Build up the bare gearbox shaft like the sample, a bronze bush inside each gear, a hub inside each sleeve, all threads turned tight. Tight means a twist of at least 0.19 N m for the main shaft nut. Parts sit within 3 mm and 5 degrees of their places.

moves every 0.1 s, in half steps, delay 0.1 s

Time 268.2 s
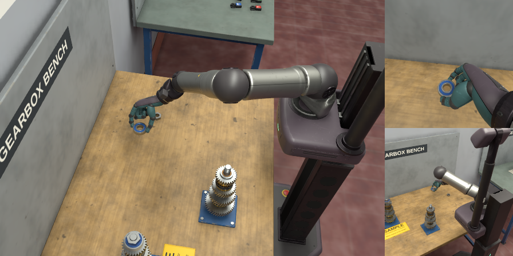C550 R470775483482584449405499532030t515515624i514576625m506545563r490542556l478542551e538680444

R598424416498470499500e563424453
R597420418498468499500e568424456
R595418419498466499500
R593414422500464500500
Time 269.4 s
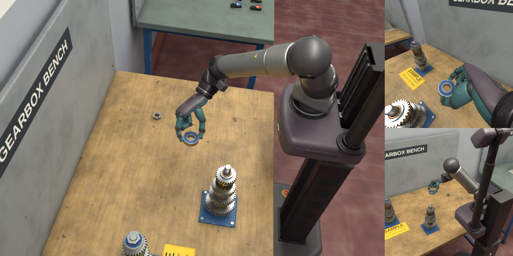C550 R516737442514584447404499474030t515515624i514576625m506545563r490542556l478542551e579642430

R612470408501458498500e605458507
R608486413498460499500e588468508
R601504420498462499500e568480503
R582516437498468499500
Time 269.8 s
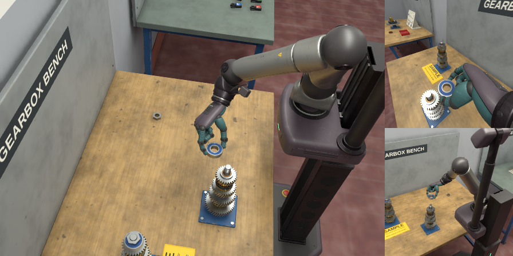C550 R533733428526584452412500452030t515515624i514576625m506545563r490542556l478542551e596634431

R556524456500474500500
R530522476500482500500
hold
R504506498
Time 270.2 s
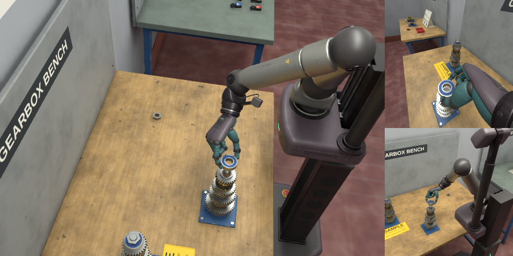C550 R543736420532584457420500440030t515515624i514576625m506545563r490542556l478542551e601634430

hold
hold
hold
R501506503498500499500
R499514502
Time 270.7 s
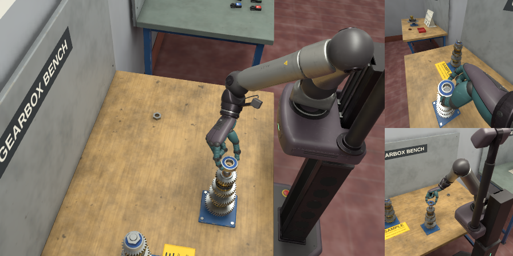C550 R543737420533584457420500439030t515515624i514576625m506545563r490542556l478542551e600635429

R499522502
R500524500
R502530501
R503536502
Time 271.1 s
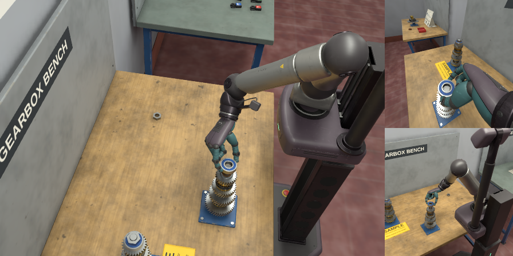C550 R542740420533584456421500439030t515515624i514576625m506545563r490542556l478542551e597637427

R502538504e471532474
R502534504
hold
R502510501
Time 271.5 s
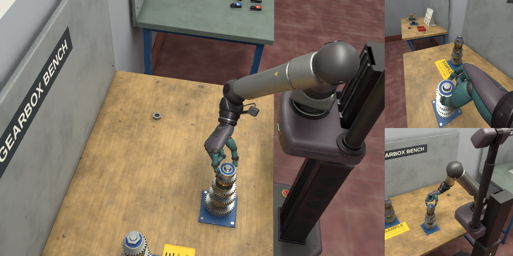C550 R542746420533584456420500439030t515515624i514576625m506545563r490542556l478542551e592641424

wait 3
R502502501t500511499i502490499
R501500503t500501500i500500501
R495482513t500498500i500502500
R487462522t500496500i500504500
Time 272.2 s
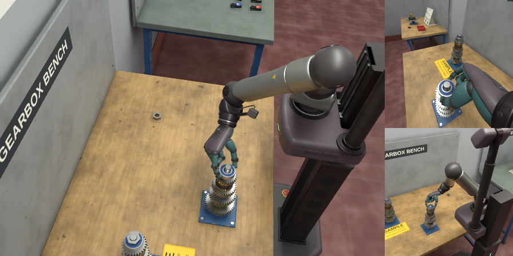C550 R542747420533584456420500439031t515515625i515577626m506545563r490542556l478542551e591642423

R479442532499502502500t500491500i500510499m500499503r500499502l500499501
R479436539499504502500t500493500m500499506r500497503l500500503e517466534
R481452552503512502500i500506500m500500507r500499506l500499503
R486474566505520503500t500499500i500501500m500500506r500499504l501498506
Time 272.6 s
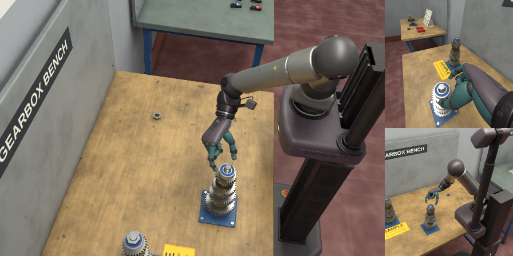C550 R539740424533584456420499440043t515507625i515586625m506544565r490541558l478541552e593638428

R490500592509532505500m500500506r500500503
R493520614512540507500t500501500r500500502l500500503e474504508
R491536629515546506500r500500502l500500502e451518501
R488548635515548506500r500500502e430530496
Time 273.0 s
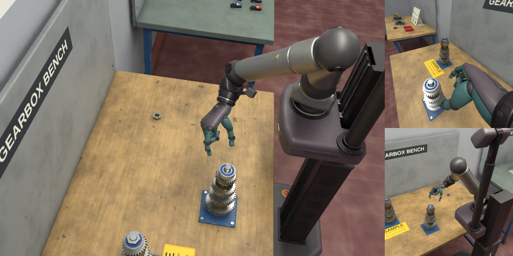C550 R537738436524586455412500452044t515506625i515587625m506544573r490540562l478539558e592636431

R484556632516548505500r500500502e413542497
R479560629516548505500r500500502l501500501e402550500
R473564621517548503500e402558500
R463566610517548503500e403566498
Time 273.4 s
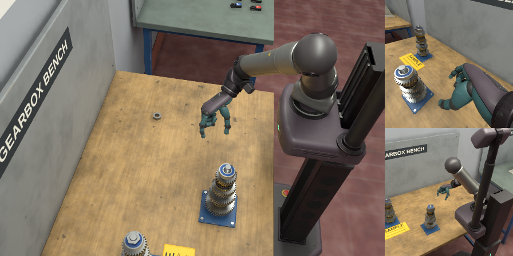C550 R534747458509590458403500477043t515507625i515587625m506544574r490540565l478539559e579642430

R451570594518548501500e417572491
R439572580519550500500e435576480
R422576561517550499500e452576471
R406576544517550499500e468576465
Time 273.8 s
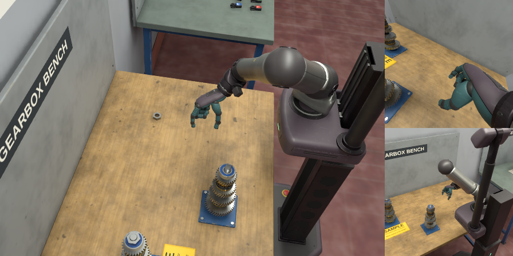C550 R526758474499594465400500504043t515507625i515587625m506544574r490540566l479539560e565653430

R391576531515548498500e477572461
R382572523516548496500e483566466
R382568526516548496500e480558479
R386560535516550496500e473544498
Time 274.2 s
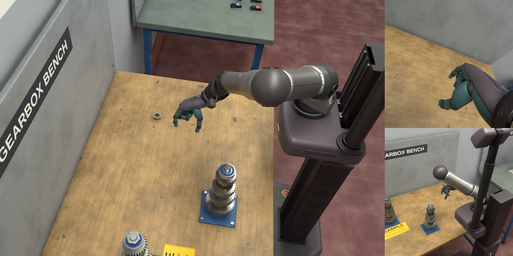C550 R509771481493597475405501531043t515507625i515587625m506544574r490540566l479539560e559664425

R399552556517550494500e460534520
R412544578516550493500e447522546
R428538602514548492500e437510574
R441534619514548492500e431494605
